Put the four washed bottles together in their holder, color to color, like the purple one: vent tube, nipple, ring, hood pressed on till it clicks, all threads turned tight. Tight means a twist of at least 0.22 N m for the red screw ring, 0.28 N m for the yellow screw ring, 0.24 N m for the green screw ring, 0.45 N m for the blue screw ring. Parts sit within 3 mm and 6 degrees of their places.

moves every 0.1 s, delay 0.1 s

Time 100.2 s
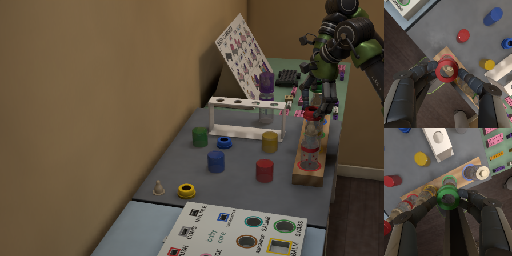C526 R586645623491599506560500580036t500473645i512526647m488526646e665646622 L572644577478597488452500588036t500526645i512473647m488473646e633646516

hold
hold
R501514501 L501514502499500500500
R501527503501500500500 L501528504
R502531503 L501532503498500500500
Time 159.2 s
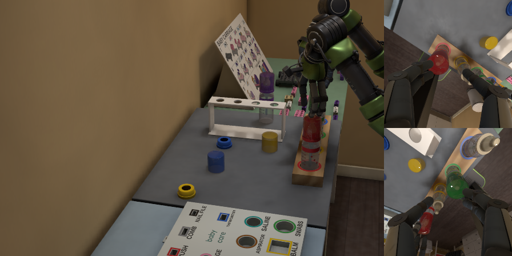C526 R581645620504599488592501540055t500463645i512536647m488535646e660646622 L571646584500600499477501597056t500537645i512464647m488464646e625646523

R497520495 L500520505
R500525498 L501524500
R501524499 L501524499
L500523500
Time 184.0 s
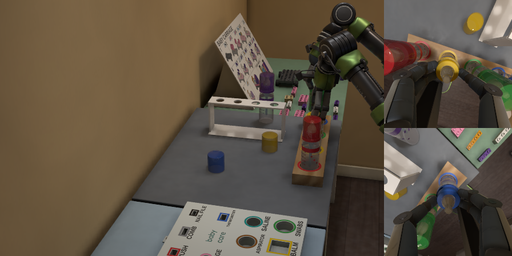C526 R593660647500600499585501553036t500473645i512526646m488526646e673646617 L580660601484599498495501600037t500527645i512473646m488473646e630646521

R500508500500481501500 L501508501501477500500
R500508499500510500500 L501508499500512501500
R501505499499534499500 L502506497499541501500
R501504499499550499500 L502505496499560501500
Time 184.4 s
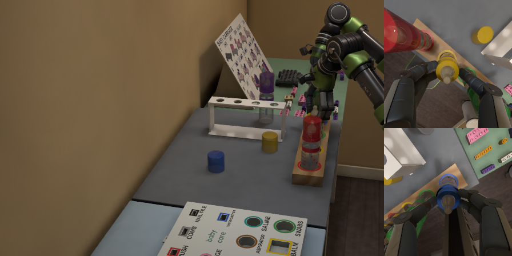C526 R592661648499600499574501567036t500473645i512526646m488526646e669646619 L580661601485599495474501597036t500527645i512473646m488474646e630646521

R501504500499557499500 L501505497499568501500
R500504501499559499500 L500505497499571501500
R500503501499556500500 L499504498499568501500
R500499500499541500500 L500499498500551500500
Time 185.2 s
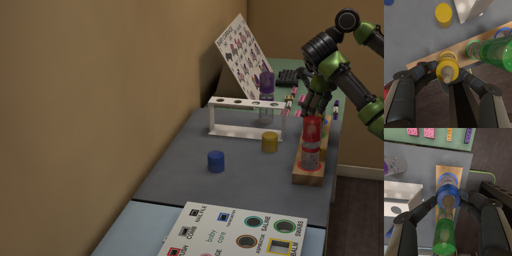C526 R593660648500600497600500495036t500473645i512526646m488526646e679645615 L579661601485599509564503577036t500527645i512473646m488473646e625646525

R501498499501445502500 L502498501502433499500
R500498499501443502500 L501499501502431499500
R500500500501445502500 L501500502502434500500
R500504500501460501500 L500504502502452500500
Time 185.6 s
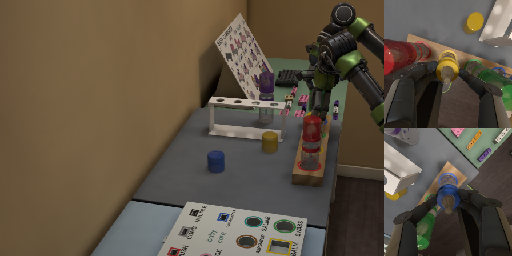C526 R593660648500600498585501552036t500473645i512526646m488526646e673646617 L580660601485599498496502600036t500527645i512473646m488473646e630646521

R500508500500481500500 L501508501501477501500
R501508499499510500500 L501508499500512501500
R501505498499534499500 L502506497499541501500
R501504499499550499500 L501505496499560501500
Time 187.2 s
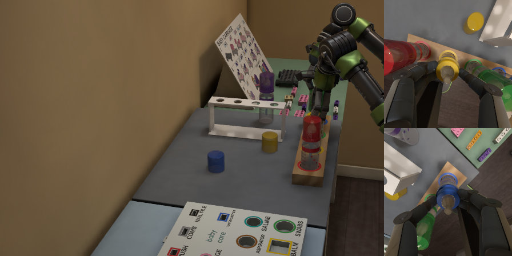C526 R593660648500600499585501552036t500472646i512526646m488526646e673646617 L580660600485599498495502600036t500527645i512473646m488474646e630646521

R501509500500481500500 L501508501501477501500
R501508499499510500500 L501508499500512501500
R501505498499534499500 L502505497499541501500
R501504499499550499500 L502505496499560501500
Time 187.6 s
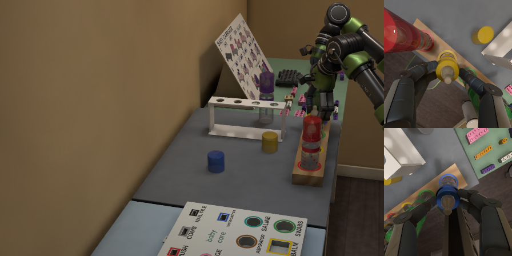C526 R593662648499600499574502567036t500472646i512525646m488525646e669646619 L580662601485599495474501597036t500527645i512473646m488474646e631646520

R500504500499557499500 L501505497499568501500
R501504500499558499500 L500505498499571501500
R500504500499556499500 L499504498499568501500
R500504500500541500500 L500504498500550500500
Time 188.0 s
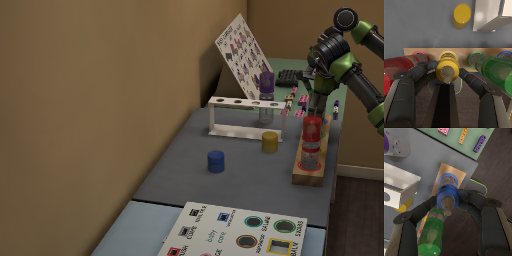C526 R593662648500600498599500513036t500472646i512525646m488525646e677645615 L580662601483598505545503589036t500527645i512473646m488474645e629646521

L500504499500529499500
hold
hold
hold
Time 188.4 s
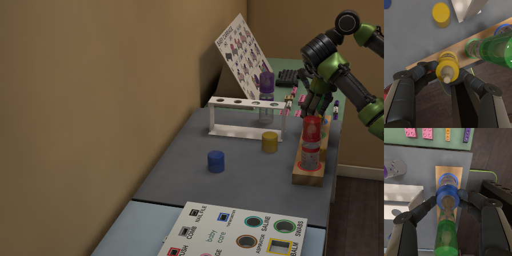C526 R592662648500600498599500486036t500472646i512525646m488525646e680645615 L580662600486598511572503569036t500527645i512473646m488474646e625645525

hold
R502499500499501500500t500520494i500486496m500485496 Lt500483495i500514496m500516495
R502495500498498501500t500531487i500477492m500477491 Lt500471489i500523492m500525491
R502494500498483501500t500534485i500474491m500473490 Lt500468486i500526490m500528489
R501495500499465501500t500533485i500473490m500472489 Lt500468486
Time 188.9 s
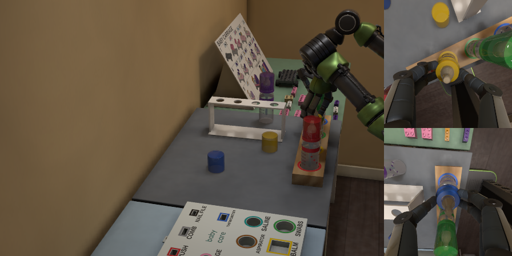C526 R593661648500600497599500486035t500473645i512526646m488525646e680645615 L580662601486598511572503569035t500526645i512474646m488474645e625645525

R500497500500451501500
R499498499501445502500t500531486i500472489m500471488 Lm500529489
R499499499501443502500
R500500499500446502500
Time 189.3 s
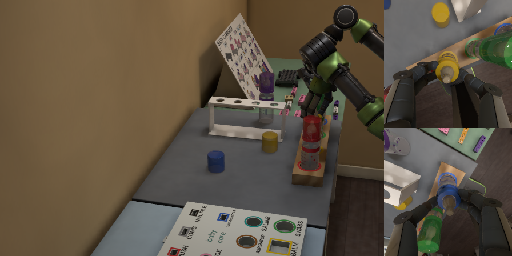C526 R593660648501600497595500531034t500474644i512526646m488526646e674646616 L580662601486598510572503569035t500526644i512474646m488474645e625645525

R500504500500460502500
R500508500499481501500
R500508499499510500500
R500505499499534500500 L501503498501501500500
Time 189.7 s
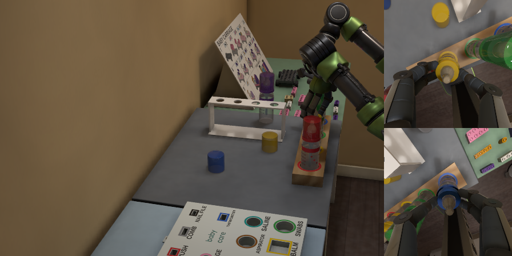C526 R593662648500600498569501572035t500474644i512526646m488526646e668646619 L579662601486599510572503569035t500526644i512474646m488474645e625645525

R501505498499550500500 L502499497502501502500
R501505499498556500500 L503495497503497504500
R501505499498558500500 L503494499503479503500
R500504500499556500500 L502495501502457502500
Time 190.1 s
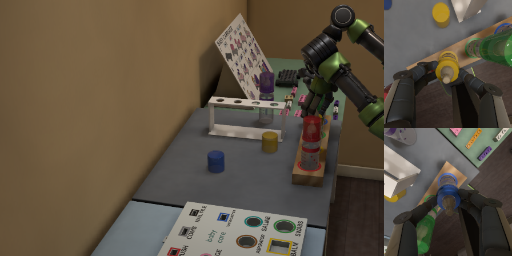C526 R593662648501600497593500536034t500474644i512526646m488526646e674646616 L580662600484598511572504569035t500526644i512474646m488474646e626646524

R500500500499541501500 L501497502502440500500
R501495500500521502500 L501498503502433500500
R501494500500492502500 L501498503502431500500
R500495499501468502500 L500499503502434500500
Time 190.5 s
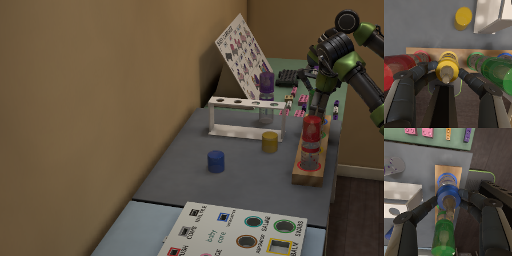C526 R593662648500600496599500488034t500474644i512526646m488526646e680645614 L580661600480598502524503597035t500526644i512474646m488474646e630646520

R500497499501451502500 L500504502502452500500
R500499500501445502500 L500509501502477501500
R500499500500443502500 L501509499500512501500
R500500499500445501500 L501506497499541502500
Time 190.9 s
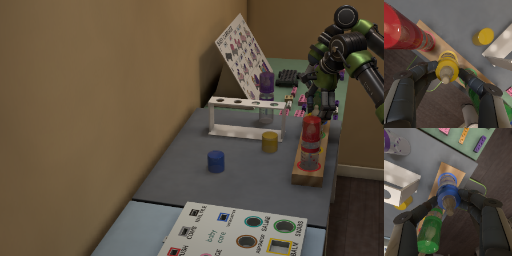C526 R593661648500600497595501531034t500474644i512526646m488526646e675645615 L580662601482598492466502594035t500526644i512474646m488474646e631646521

R500504499500460501500 L501505496499560502500
R499508499500481501500 L500505496499568501500
R500508500499510500500 L500505496500571501500
R500505499499534500500 L500503497500568501500
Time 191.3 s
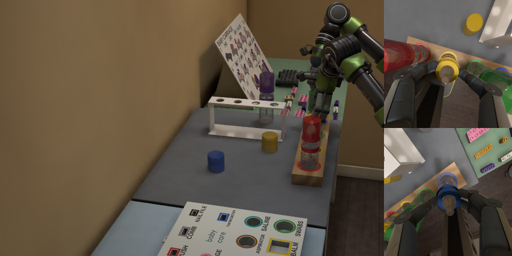C526 R593662648500600498569502572034t500474644i512526646m488526646e668646619 L580662600478598500517504598035t500526644i512474646m488474645e631646519

R501505499499550499500 L501499497500550501500
R501505499499556499500 L501494499500525500500
R501505500498558500500 L501494500501490499500
R501504500499556501500 L500494502501461499500
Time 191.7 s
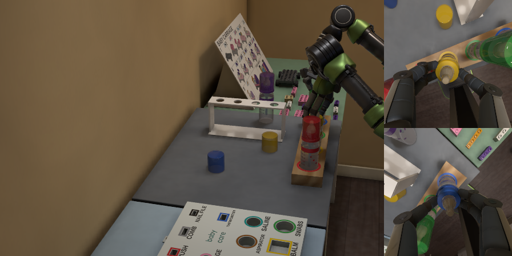C526 R593662648501600497593500536034t500474644i512526646m488526646e674646616 L580662600481598512569505572035t500526644i512474646m488474646e628646522

R501500500499541501500 L501497502502441499500
R501495500500521501500 L502498503502433499500
R500495500500492501500 L501499503502431500500t500470488i500526490m500529488
R500495500500468502500 L500499503502434500500
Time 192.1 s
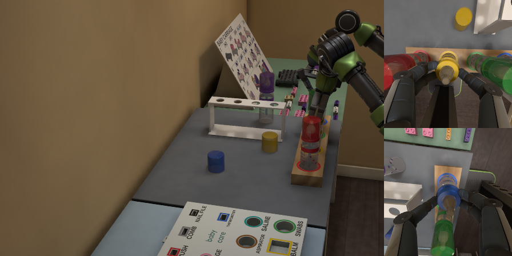C526 R593662648500600496599500488034t500474644i512526646m488526646e680645614 L580661600479598502524503597035t500526644i512474646m488474646e630646520

R500497499501451502500 L500503502502452500500
R500498500501445502500 L500508501
R500499499501443502500 L501514500
R500500499501445502500t500530488i500471489 L501517499500501501500
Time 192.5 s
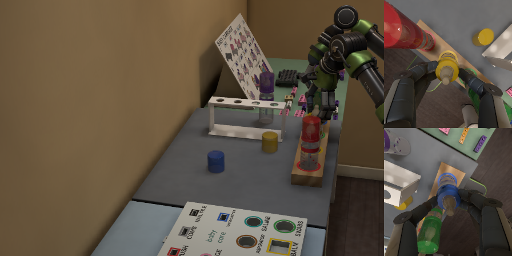C526 R593661648500600497595501531034t500474644i512526646m488526646e675645615 L580661601482598492465502594035t500526644i512474646m488474646e631646521

R500504499500460501500 L502517499500516501500
R500509500500481501500 L502516498499532501500t500467485i500525492m500527492
R499509500499510500500 L501516497499545500500
R499506500499534499500 L501515496499552500500
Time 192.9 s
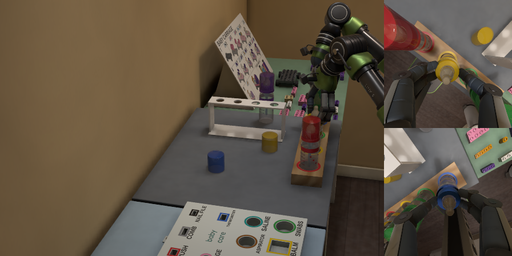C526 R593662648500600498569502572035t500474645i512526646m488526646e669646619 L580662601480598493476502597035t500526644i512474645m488473644e631646520

R500505500498550499500 L501515497500554500500
R500505500498556499500 L501515497500554500500
R500505500498558500500 L500515497500555500500
R499505501498556500500 L500515497499553500500
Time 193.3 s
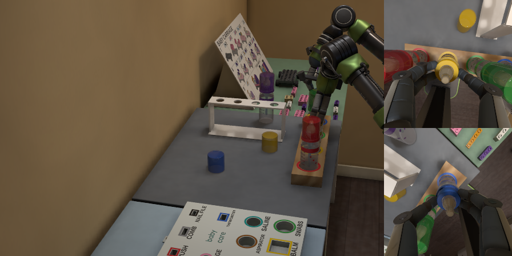C526 R593662648500600497593501536034t500474645i512526646m488526646e675645616 L580662601478597503531504595035t500525644i512473646m488473645e631646519

R499504501499541501500 L500514498500540499500
L500514498500523499500
hold
hold
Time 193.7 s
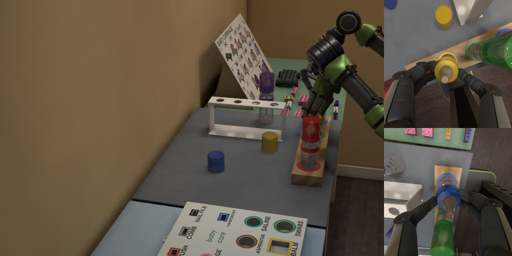C526 R593662648499600496599501488035t500474645i512526646m488526646e680645614 L580663600480597512569505572035t500524643i512472646m488472645e628646522

R499504500500502500500
hold
hold
hold
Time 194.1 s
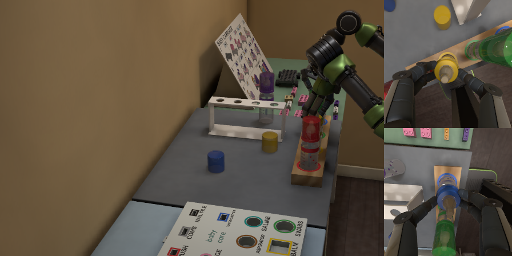C526 R593662648499600497599500486035t500474645i512526646m488526646e681645614 L580663600480597512570505571035t500524643i512472646m488472645e628646522

R498499501499501499500 L501509499
R496495500499498498500 L502504499
R496494500499483498500 L502502499
R497494499500465499500 L502501499
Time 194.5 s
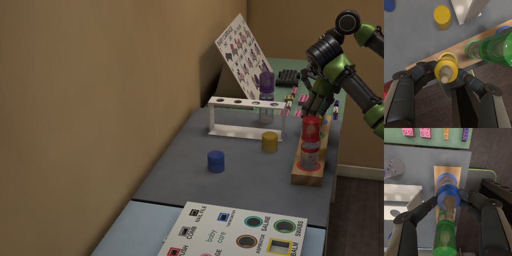C526 R593662648500600496599499486034t500474645i512526646m488526646e679645615 L580662600481597512571505570035t500524643i512472646m488472645e628646522

R499497499501451501500 L502501499
R500498499501444502500
R501499499501443502500
R500500499500445502500
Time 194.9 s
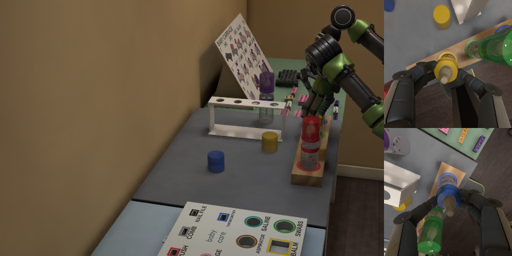C526 R592661647503600497595498531034t500474645i512526646m488526646e673646617 L580662600481598512571505570035t500523643i512472647m488472646e628646522

R500505499500460501500
R500509499500481501500
R500508499499510500500
R501505499499534500500
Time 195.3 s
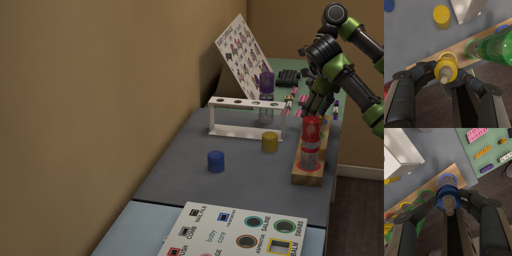C526 R592662647503600499569499572035t500474645i512526646m488526646e667646620 L580662600481598512572505570035t500523643i512472647m488472646e628646522

R501504500499550499500 Lt500471487i500528490m500530490
R500504501499557499500
R500504501498559500500
R501503501499556500500
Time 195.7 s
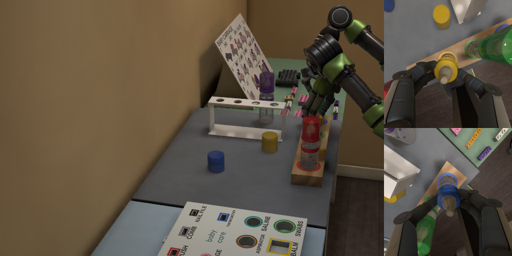C526 R592662647504600498593497536035t500474645i512526646m488526646e673646617 L580662600481597512572505570035t500523643i512472647m488472646e628646522

R501498500499541501500
R500494500500520501500
R500493499500492502500
R500495499500468502500
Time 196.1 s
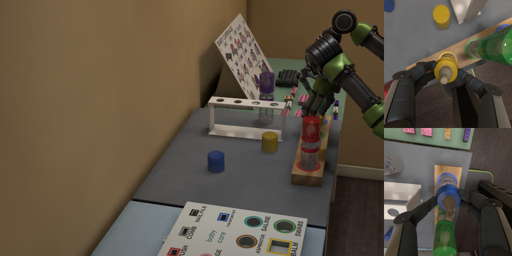C526 R592662648502600495599497488034t500474645i512526646m488526646e678645616 L580662600481597512572505569035t500523643i512472647m488472646e628646522

R501497499501452502500
R500498499501445502500
R500499499501443502500
R500500499500445502500
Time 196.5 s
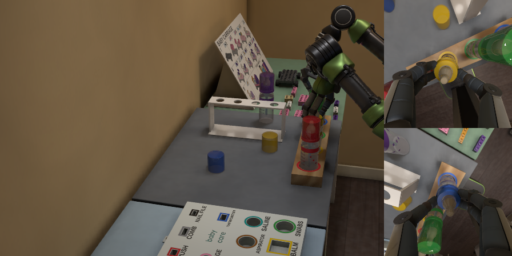C526 R592661647503600497595498530034t500474645i512526646m488526646e673646617 L580662600481597512572505569035t500523643i512472647m488472646e628646522

R501504499500460501500i500471488m500470487
R500508499
R500514499500492500500
R500518499500500500500
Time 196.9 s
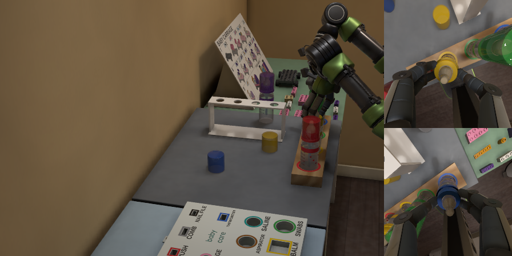C526 R592662647503600499569499572035t500474645i512526646m488526646e668646620 L580662600481598512572505569035t500523643i512472647m488472646e628646522

R501518499499513500500
R500517500498527500500t500533484i500473490m500473490
R501517501498538499500
R501517502497543499500
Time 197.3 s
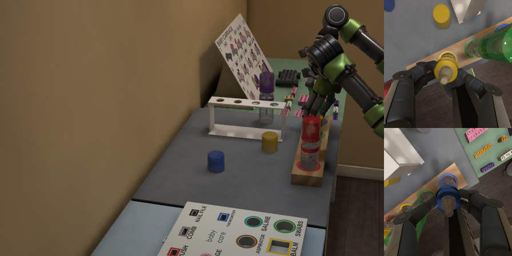C526 R592663647502600500575498566035t500474644i512526645m488526645e669646619 L581662600481597512572505569035t500523643i512472647m488472646e628646522

R501516502497544500500
R501516502497545500500
R501516501498545501500
R501514501498543501500
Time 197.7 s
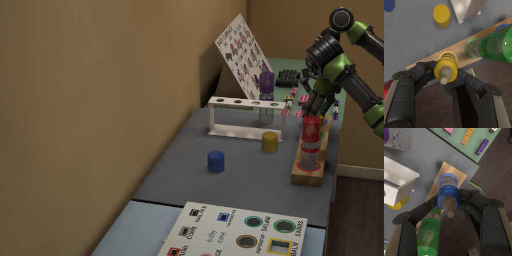C526 R592663647503600498597497525035t500475643i512527645m488527645e674646616 L581662600481597512572505569034t500523643i512472647m488472646e628646522

R502508500498531501500
R501500500
R501495499
R501492500499501502500 L500502501
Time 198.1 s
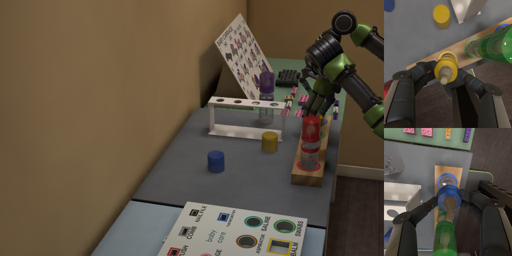C526 R592663648503600496599497489035t500476643i512527645m488527646e677645616 L581662600481597512572505569035t500523643i512472647m488472646e628646522

R501492499500485502500
R501494499501466502500
R500497499501452502500
R500498499501445502500
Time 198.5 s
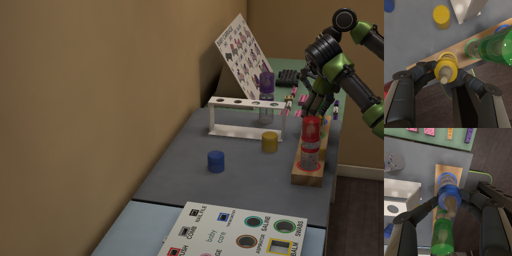C526 R592661648503600496600497501034t500476643i512528646m488527646e676645616 L580662600481597512572505569035t500523643i512472647m488472646e627646523

R500499499500443502500
R500500499500445502500
R500504499500460502500
R500509499500478501500
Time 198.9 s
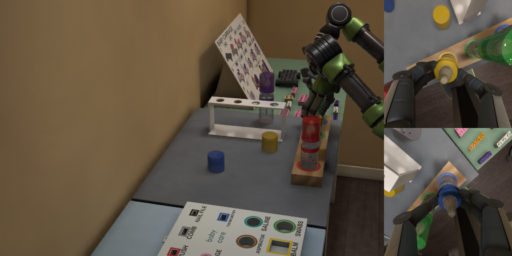C526 R592661647503600499581498559034t500476643i512528646m488527646e669646619 L580662600481598512572505569035t500523643i512472647m488472646e627646523

R500515499
R500519498499501500500
R500517499499513500500
R500517500498527500500
